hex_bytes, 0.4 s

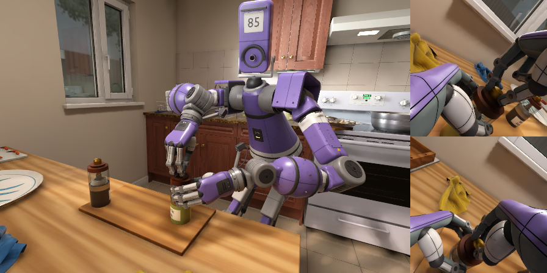R -56 207 512, -1 100 -4, -48 -4 -88, 11, tips 8 35 123, 23 59 125, 6 63 125, -10 43 56. L -57 256 508, -85 33 42, 45 2 89, 51, tips 16 -13 124, 22 -78 125, 5 -79 125, -11 -77 122. Base. Camera 368, 1 21 98, 100 -3 0

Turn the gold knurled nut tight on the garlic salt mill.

8018097FF7EC7E6A0EFFF82080C7FE80880E80D8008008008008008007FB805806800800800A13800800800800800800800800800800800800800800800
